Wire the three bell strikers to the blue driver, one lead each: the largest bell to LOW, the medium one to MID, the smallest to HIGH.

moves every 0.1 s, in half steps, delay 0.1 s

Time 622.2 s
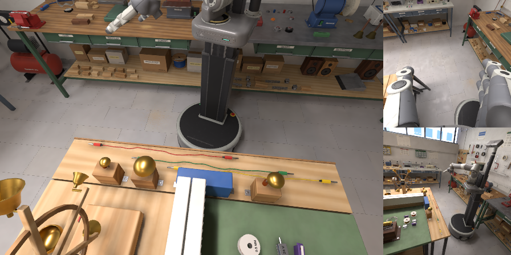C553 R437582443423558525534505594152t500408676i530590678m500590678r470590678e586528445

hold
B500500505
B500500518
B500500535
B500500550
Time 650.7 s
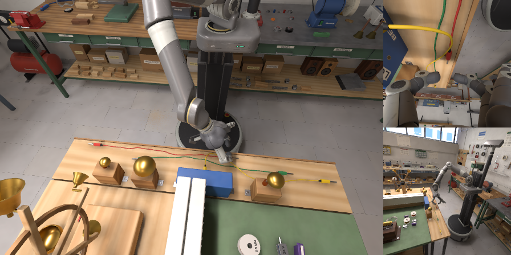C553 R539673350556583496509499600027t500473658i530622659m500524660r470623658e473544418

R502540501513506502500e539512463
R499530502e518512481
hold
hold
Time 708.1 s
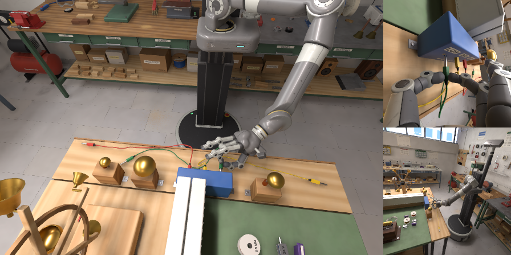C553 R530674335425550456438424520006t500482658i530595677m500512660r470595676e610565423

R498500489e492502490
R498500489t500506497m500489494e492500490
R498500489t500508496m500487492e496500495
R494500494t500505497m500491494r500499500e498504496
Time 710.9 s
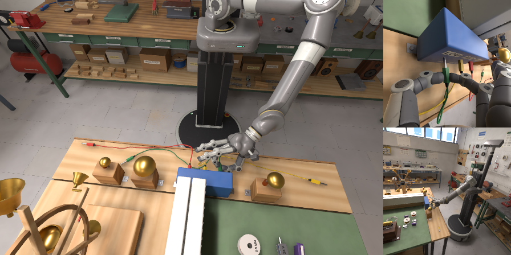C553 R526676332432559456429433521007t500482657i530607670m500512660r470607670e606562420

R502496489502500523500t500519488i500492504r500492504
R502496487499500504500i500493503r500493504
R501496484496500485500
R498496482498500496500
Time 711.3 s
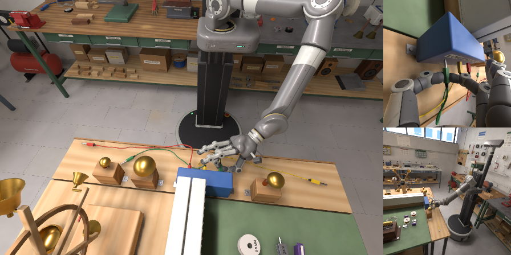C553 R527676331429556457432429520007t500482657i530597675m500512659r470597675e606564419

R498496482500500514500
R498496482498500503500e499508497
R497494479496500485500e490484493
R497494476498500496500
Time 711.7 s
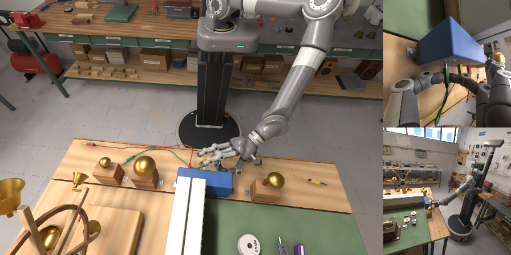C553 R527676329429555457433429520007t500482657i530596675m500512659r470596676e604564418

R496496473500500514500
R496496473498500503500
R498494477495500482500
R497496483496500481500
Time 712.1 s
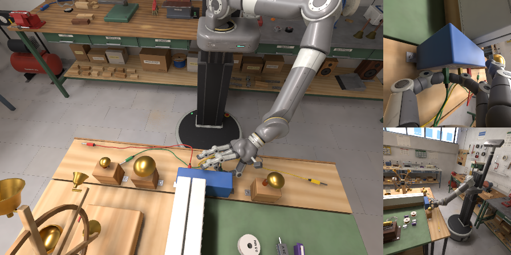C553 R526676326429555457432429520007t500482657i530596675m500512658r470596676e603565416

hold
R498496484
hold
hold
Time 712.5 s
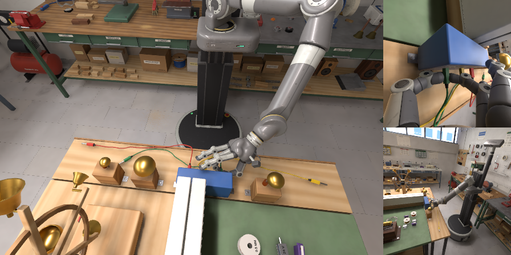C553 R526676326432559456428433520007t500482657i530596675m500512658r470596676e601561415

hold
hold
hold
R498496489t500511494m500483491
R499496494t500501500m500497500
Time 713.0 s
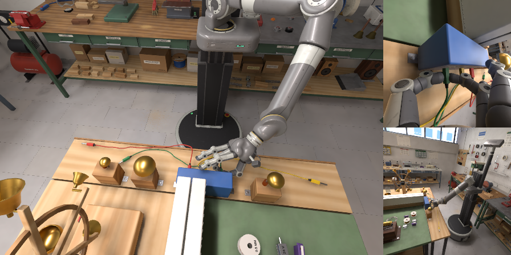C553 R526676326432559456428433520007t500482657i530596675m500512658r470596676e602561416

R499496497t500499500m500501500
R500496500t500498500m500502500
R503494499t500497499m500503499
R508492503t500494500i500507497m500508500r500507497
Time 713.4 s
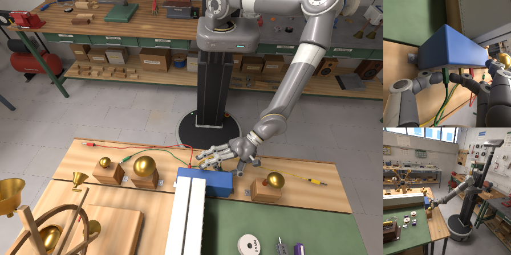C553 R527676327433559456428434521012t500479658i530596675m500514659r470596676e602561416

R516488523t500493500i500515492m500509501r500517491
R523484544498498499500t500495500i500517490r500520487
R541474561496490495500t500499500i500516489r500518487
R560464569497482491500i500514490
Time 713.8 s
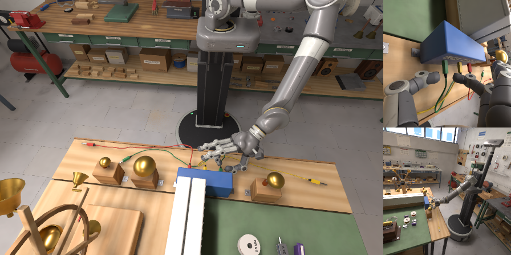C553 R532672335435560453426435519027t500473657i530613666m500523660r470615664e609557426

R569460562496476488500i500510492r500509493
R570460551496474485500i500507495
R576464541497472483500
R586468533498468482500r500501499e550538624
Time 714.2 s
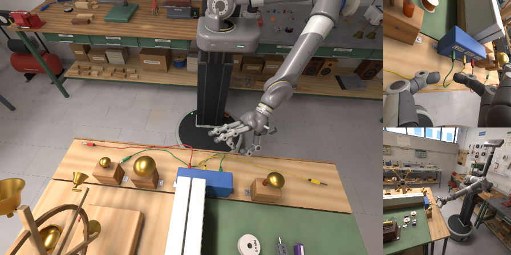C553 R549663347453565440417445505026t500473657i530624657m500523660r470624657e625559454

R596476518499466480500e534538601
R600484504500464478500e520532571
R603494494504462479500e509520537
R603498486507460478500r500502498
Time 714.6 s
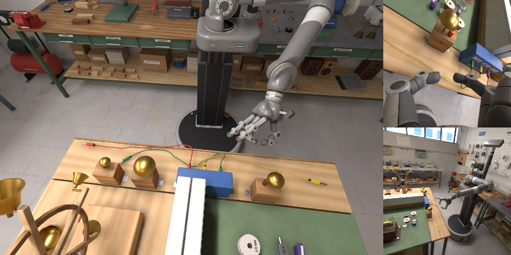C553 R568659349478569432411457485026t500474657i530625657m500523660r470623658e629564470

R602502484510460478500
R602502484512462479500
R602504476512464482500
R600510468515464484500
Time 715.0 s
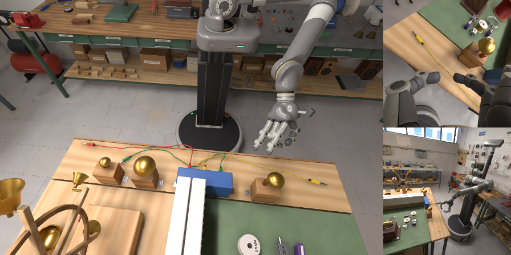C553 R592659346509576435414472456026t500474657i530624657m500523660r470623659e629563469

R591520453516464487500
R582528437517466489500
R572536428516470491500
R562544424514474493500
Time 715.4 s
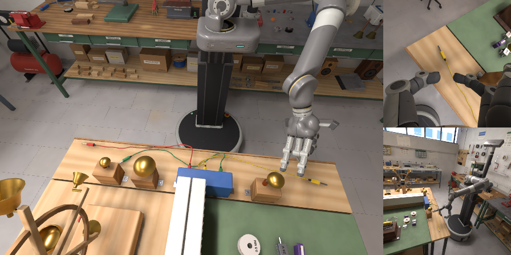C553 R615665334532582452429487431026t500474657i530624657m500523660r470623659e623560448

R548552431511478495500e466544410
R535556444507484497500e473554432
R520552466504490498500e480546453
R509542482e489534473
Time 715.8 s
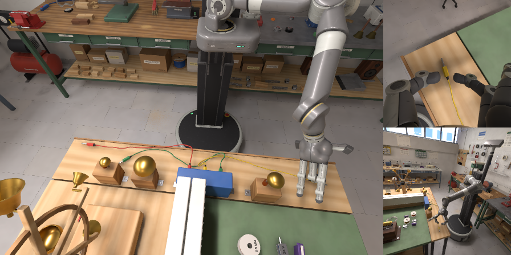C553 R624677323539584462438493422026t500474657i530624657m500523660r470623659e617570433

R502526494e496524488
R499510497e499510497
hold
hold
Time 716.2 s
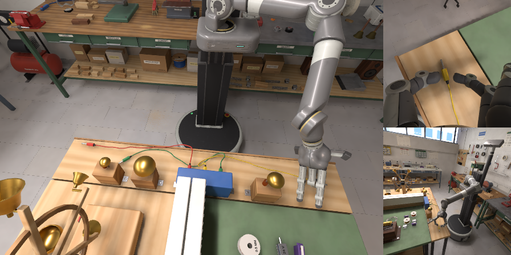C553 R624680322540584462438493422026t500474657i530624657m500523660r470623659e617573432

hold
hold
R497516498498498503500
R497532498497496505500
R498534499
